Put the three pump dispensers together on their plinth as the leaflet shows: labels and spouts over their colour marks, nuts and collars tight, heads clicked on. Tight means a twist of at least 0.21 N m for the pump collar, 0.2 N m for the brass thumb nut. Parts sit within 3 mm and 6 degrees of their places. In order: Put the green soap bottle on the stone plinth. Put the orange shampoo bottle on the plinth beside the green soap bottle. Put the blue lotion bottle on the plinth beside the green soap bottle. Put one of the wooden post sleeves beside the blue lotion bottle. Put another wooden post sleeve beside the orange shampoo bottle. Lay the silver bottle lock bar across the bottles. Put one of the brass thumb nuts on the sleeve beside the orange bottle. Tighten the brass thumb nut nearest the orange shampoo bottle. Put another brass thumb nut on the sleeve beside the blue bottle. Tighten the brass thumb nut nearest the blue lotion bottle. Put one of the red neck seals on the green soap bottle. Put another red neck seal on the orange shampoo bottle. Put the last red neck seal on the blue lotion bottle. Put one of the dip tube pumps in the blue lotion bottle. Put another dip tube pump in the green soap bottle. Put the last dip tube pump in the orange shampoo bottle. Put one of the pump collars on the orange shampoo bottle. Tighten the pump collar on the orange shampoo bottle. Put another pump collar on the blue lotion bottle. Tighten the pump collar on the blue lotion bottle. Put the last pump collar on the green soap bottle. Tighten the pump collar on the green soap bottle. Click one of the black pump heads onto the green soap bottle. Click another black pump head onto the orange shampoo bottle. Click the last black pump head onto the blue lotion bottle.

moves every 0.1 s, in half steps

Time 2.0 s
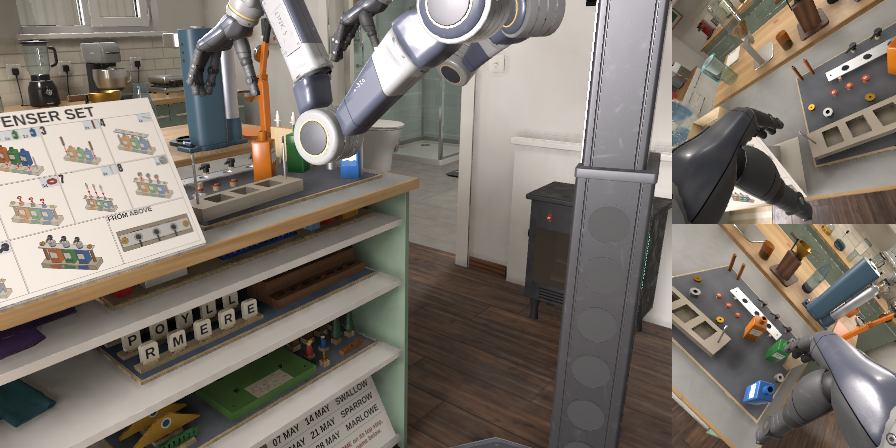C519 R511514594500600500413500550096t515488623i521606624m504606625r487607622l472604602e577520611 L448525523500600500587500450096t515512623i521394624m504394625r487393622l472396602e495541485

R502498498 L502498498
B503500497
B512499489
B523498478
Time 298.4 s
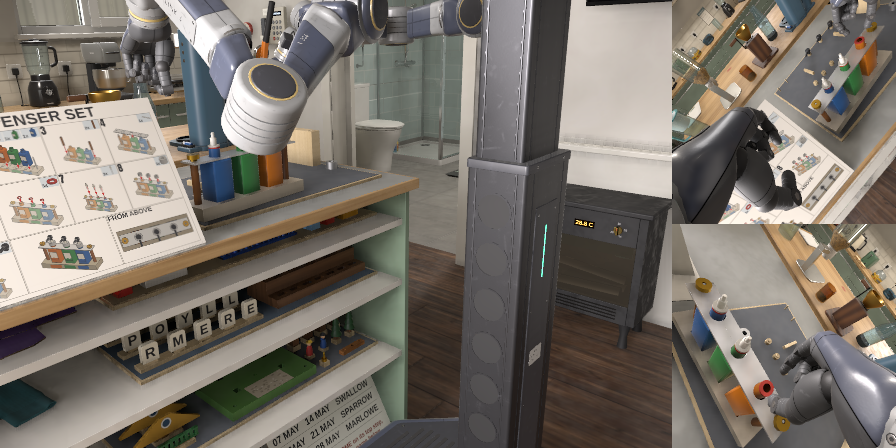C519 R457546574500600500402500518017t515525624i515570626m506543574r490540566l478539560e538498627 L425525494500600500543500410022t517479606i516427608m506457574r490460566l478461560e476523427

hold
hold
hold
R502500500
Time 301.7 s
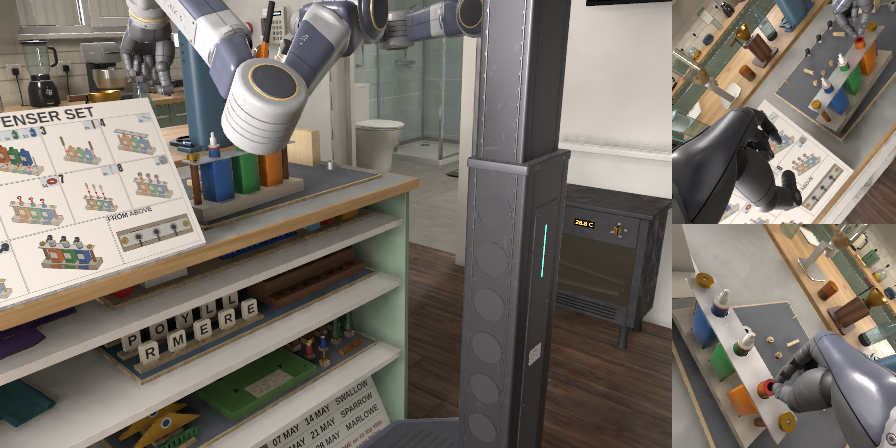C519 R457548574500600500402500518000t515540624i517551625m506543569r490541562l479540556e538500627 L425525494500600500543500410022t517479606i516427608m506457574r490460566l478461560e476523427

R504414500t500503499e494450499
R504400500r500500499e494446499 Le502498500
R504398500e493448495
R504406500500504498500e491448491
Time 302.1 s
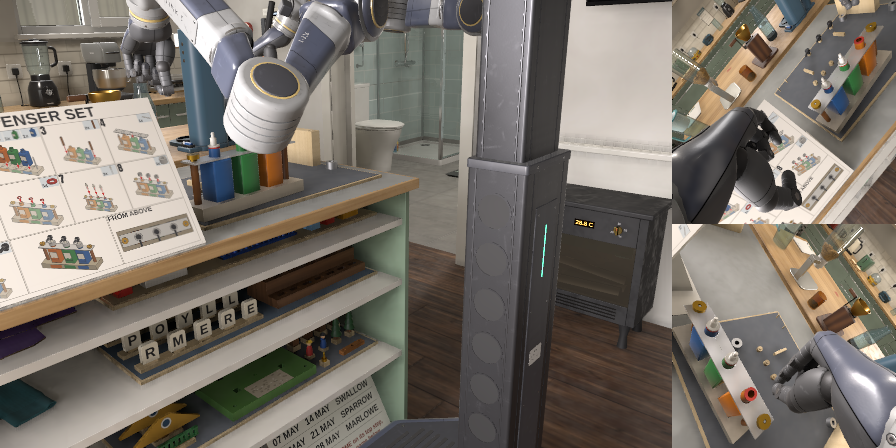C519 R457528574500600500402500518000t515539624i517551625m507543568r490541561l479540555e537489626 L425525494500600500543500410022t517479606i516427608m506457574r490460566l478461560e476522427

R502422500500508498500
R502462500500510500500
R504502500500510502500
hold
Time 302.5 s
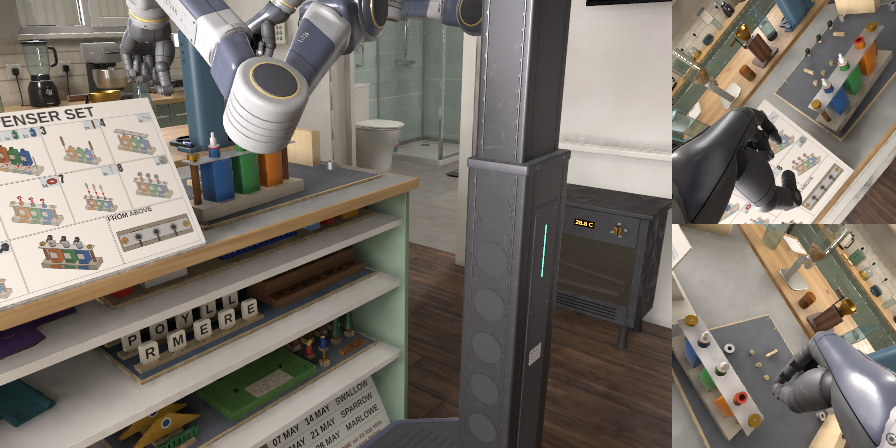C519 R457519574500600500403500525000t515539624i517551625m507543568r490541561l479540555e536483625 L425525494500600500543500410022t517479606i516427608m506457574r490460566l478461560e476522427

R504506502500502500500
hold
hold
R513498511t500503499i501497499
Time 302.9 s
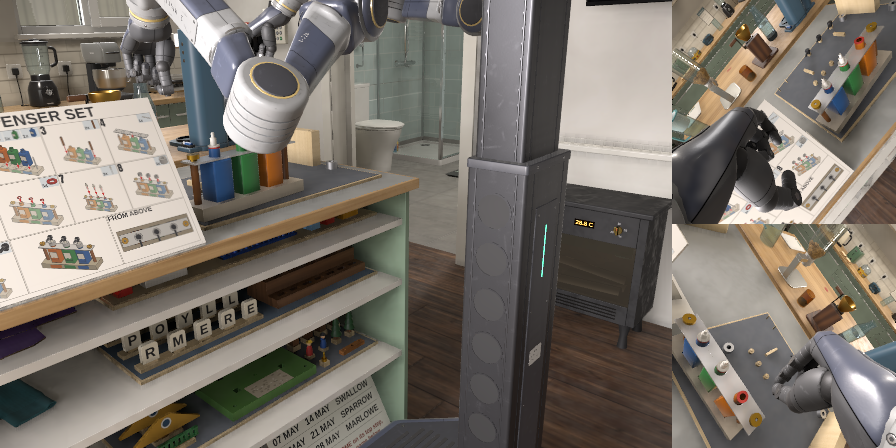C519 R457520574500600500403500526000t515539624i517551625m507543568r490541561l479540555e536484625 L425525494500600500543500410022t517479606i516427608m506457574r490460566l478461560e476522427

R525500528500502500500t500499499i500502500m500500501r500500501l500500501
R545500552500504500500t500490500i499513501m500500504r500500502l500500502e551506533
R561500572500506500500t500485500i498520501m500500506r500500504e574508543
R568500584500508500500i498517500l500500502e589510544
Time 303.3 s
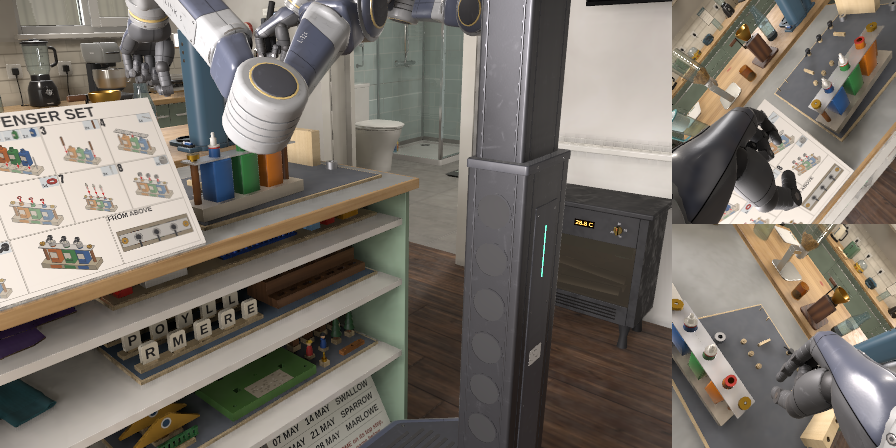C519 R464520582500600500404500528000t515535624i516557626m507543571r490541562l478540556e547485631 L425525494500600500543500410022t517479606i516427608m506457574r490460566l478461560e476522427

R570500584500508500500l500500502e592514537
R572502583500506500500r500500502e599516531
R570500584500506500500
R570500584500508498500r500499501l500499501
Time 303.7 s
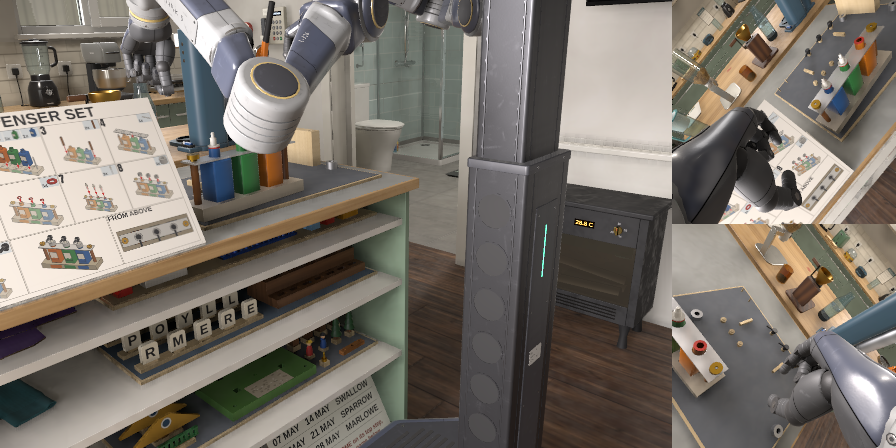C519 R480520603499600500406499533018t515524624i515570626m507543574r490541566l478540559e569489639 L425525494500600500543500410022t517479606i516427608m506457574r490460566l478461560e476522427

R570500584500508498500
R570502584500506500500e596520499
R570502584500506500500l501500500
R571502586500508500500
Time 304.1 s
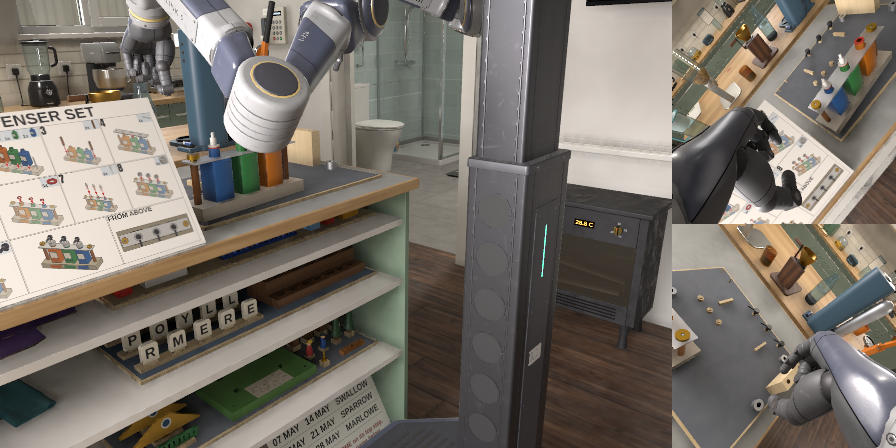C519 R495521622500600500408500538018t515524624i515570626m507543574r490540566l478539559e590494639 L425525494500600500543500410022t517479606i516427608m506457574r490460566l478461560e476522427

R570502584500508498500
R570500584502506498500e572516479
R570500584502506500500e570514475
R570502584500508500500e564518474
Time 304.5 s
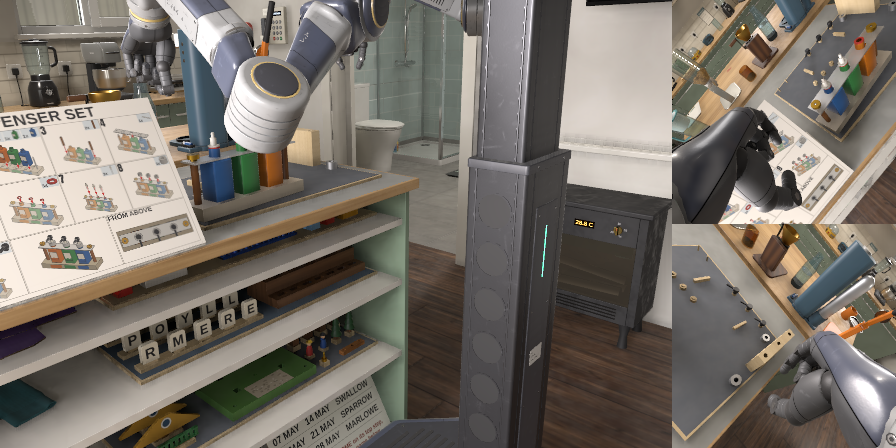C519 R510521640500600500410500543018t515524624i515570626m507543574r490540566l479539559e607499634 L425525494500600500543500410022t517479606i516427608m506457574r490460566l478461560e476522427

R570502584500508500500e550518475
R568500584500508500500e540516478
R568500584500508500500e538514478
R570500584500506500500e530508481
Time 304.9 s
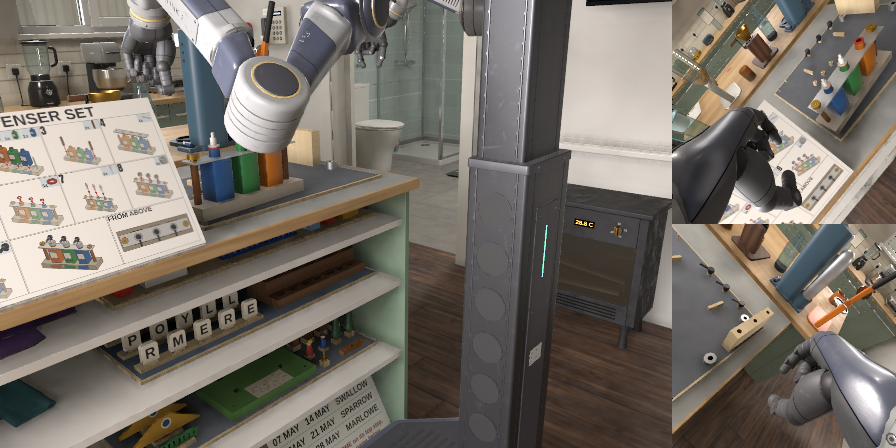C519 R525522659500600500413500548018t515524624i515570626m507543574r490540566l479539559e617503629 L425525494500600500543500410022t517479606i516427608m506457574r490460566l478461560e476522427

R570500584502506500500e521506486
R568502582502508500500e519500488
R568502582500508500500
R570500584500508498500
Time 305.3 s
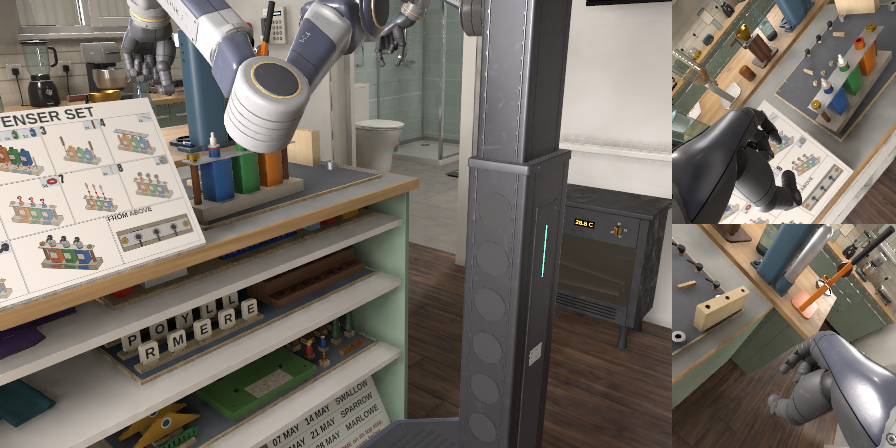C519 R540522678500600500415500553018t515524624i515570626m507543574r490540566l479539559e621504626 L425525494500600500543500410022t517479606i516427608m506457574r490460566l478461560e476522427

R570502582500506500500
R566500580502506500500e496490504
R561500574502508500500e495484507
R548498556
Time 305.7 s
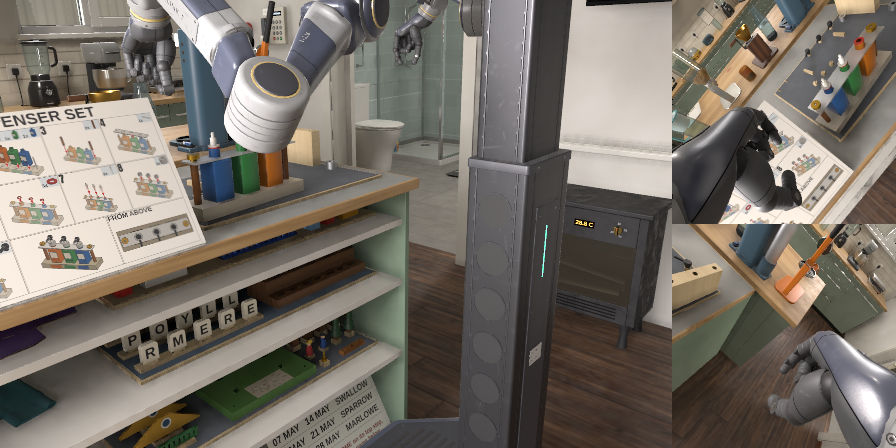C519 R555522695500600500418500557018t515524624i515570626m507543574r490540566l479539559e620502627 L426525494500600500543500410022t517479606i516427608m506457574r490460566l478461560e476522427

R532500535
R515500515502502498500
R504498502
hold
